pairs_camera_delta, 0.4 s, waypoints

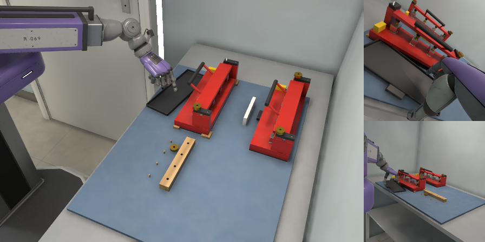R -65 -132 1229, 6 72 69, 82 36 -45, 58, tips 15 -5 122, 16 100 120, 6 36 87, -9 31 79, -19 33 71. Base. Camera 820, 0 -72 -69

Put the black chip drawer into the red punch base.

position x=-3 y=-11 z=+11 rotation rx=+3.9 ry=+19.0 rz=+14.3 grip=-22 thumb thumb_x=+0 thumb_y=+17 thumb_z=+0 index index_x=+0 index_y=-12 index_z=+3 middle middle_x=+0 middle_y=+0 middle_z=+0 ring ring_x=+0 ring_y=+0 ring_z=+0 little little_x=+1 little_y=+0 little_z=+0 | base forward=+0 left=+0 turn_left=+0.0
